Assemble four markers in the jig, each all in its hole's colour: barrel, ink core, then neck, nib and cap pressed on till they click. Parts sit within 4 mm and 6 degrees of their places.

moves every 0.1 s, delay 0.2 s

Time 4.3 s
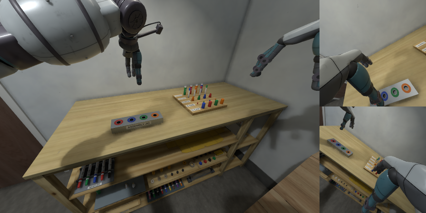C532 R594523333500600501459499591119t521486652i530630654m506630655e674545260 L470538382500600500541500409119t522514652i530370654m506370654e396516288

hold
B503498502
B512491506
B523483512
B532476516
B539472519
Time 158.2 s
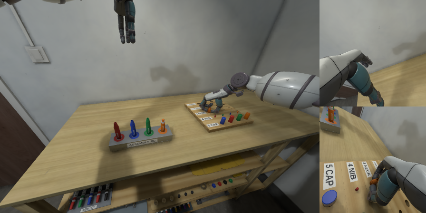C532 R583600403500600500414500550007t524537634i527574636m508554593e661540294 L466498392500600500541500409119t522514652i530370654m506370654e411495289

Ri501497498m501499496
R500501500t501505498i501496499m500500496
Rm500500496
Ri500496499m500500496
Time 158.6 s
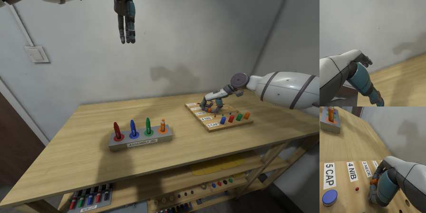C532 R584600403500600500414500550006t524537633i527573635m509553589e661540294 L466498392500600500541500409119t522514652i530370654m506370654e411495289

Rm500500496
R500500500m500500496
R500495500
R499489499m500500496
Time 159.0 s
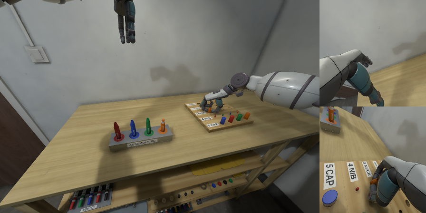C532 R584600403500600500414500550006t524537633i527573635m509554584e661540294 L466498392500600500541500409119t522514652i530370654m506370654e411495289

R492480496
R483474491
R472474484m500502498
R462479478
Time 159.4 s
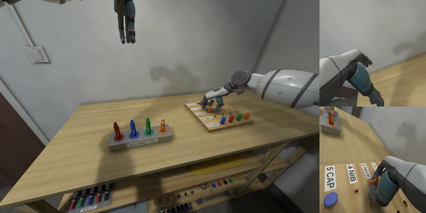C532 R581594401500600500414500550006t524537633i527573635m509554580e661540293 L466498392500600500541500409119t522514652i530370654m506370654e410495289

R458483475
R457485475e498495505
R457486475e496494507
R457486475e495492510
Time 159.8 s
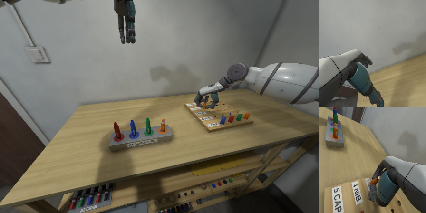C532 R565585392501600500414500551007t524537633i527573635m509556578e660538295 L466498392500600500542500409119t522514652i530370654m506370654e411495289

R457485475
R457486474
R457486475
R457486475
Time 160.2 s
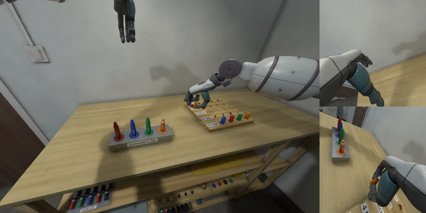C532 R546579381501600500414501551007t524537633i527573635m509556578e657532299 L466498392500600500541500409119t522514652i530370654m506370654e411494289

R457486475e486481516
R457485475e483481518
R457486475
R457487475500499501500
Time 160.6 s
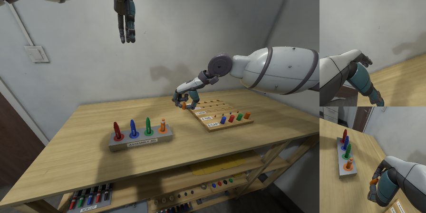C532 R528573370501600500414501551007t524537633i527573635m509556578e650524307 L466498392500600500542500409119t522514652i530370654m506370654e411494289

R461490478
R468495481
R479503487
R489510493
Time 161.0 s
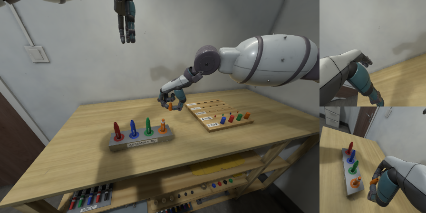C532 R510568360501600500413500550007t524537633i527573635m509556578e641513314 L466498392500600499542500409119t522514652i530370654m506370654e411494289

R496511498
R500507500
hold
hold
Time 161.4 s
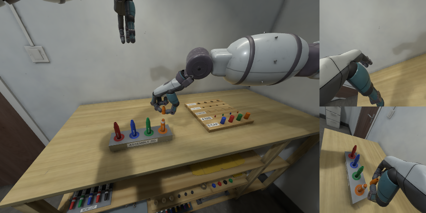C532 R505571357500600500413500550007t524537633i527573635m509556578e639512316 L466498392500600500541500409119t522514652i530370654m506370654e411494289

hold
hold
hold
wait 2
R499502497
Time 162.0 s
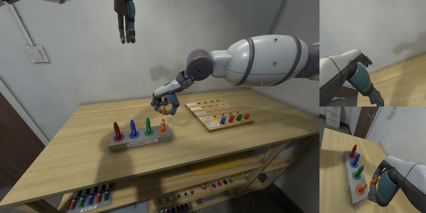C532 R505572357500600500413500550007t524537633i527573635m509556578e639512315 L466498392500600500541500409119t522514652i530370654m506370654e411495289

R498504494
R498506493
R498507493
R498508494
R499507496
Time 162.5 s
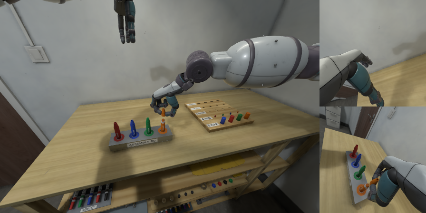C532 R505574355500600500413500550007t524537633i527573635m509556578e639513316 L466498392500600500541500409119t522514652i530370654m506370654e411495289

R500506498t500503500i501495498
R500507500
R500508500e500506502
R500508500
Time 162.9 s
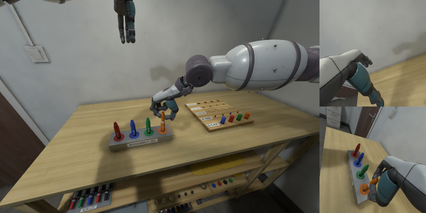C532 R504577354500600500413500550007t524536634i527573635m509556578e639513316 L466498392500600500541500409119t522514652i530370654m506370654e411495289

R500507500
R500506500
R500504500
Rt501505498
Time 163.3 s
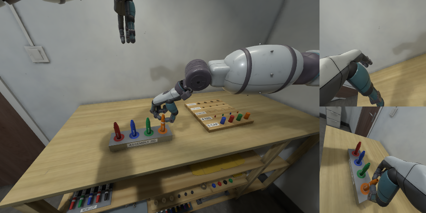C532 R504580354500600500413500550007t524536634i527572635m509556578e639515317 L466498392500600500541500409119t522514652i530370654m506370654e411495289

hold
hold
R500500500t500502499i500498499
R500501500t500500501i500499500
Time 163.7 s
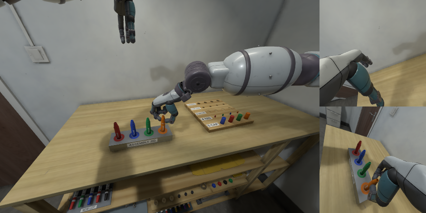C532 R504581354500600500413500550007t524537633i527573635m509556578e639515317 L466498392500600500541500409119t522514652i530370654m506370654e411495289

Rt500499500i500501500
R500501500t500499500
Rt500499500i500501500
R500499500t500498500i500501500
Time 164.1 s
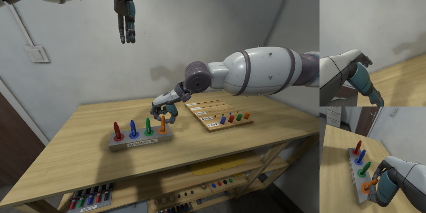C532 R504581354500600500413500550009t524535634i527574636m509556578e639515317 L466498392500600500541500409119t522514652i530370654m506370654e411495289

R500494500t500494500i499505500m500500501
R500489500t500495499i499509499m500499506
R500491500t500499500i499507500m500500507
Rt500502500m500500507
